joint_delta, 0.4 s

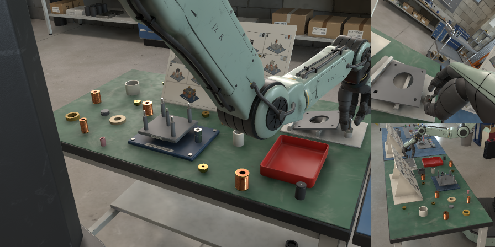R joints 3 30 68 1 -61 -2, 779 -14 54, 0 0 -100, 100 -2 0, 30, tips 20 31 149, 30 79 150, 8 81 149, -13 48 80. Torso joints 718. Base. Camera -177 -348 565, 62 63 -47, 69 -72 -5

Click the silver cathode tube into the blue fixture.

R500499466500538500488t500506500i500492500m500494500r500500500
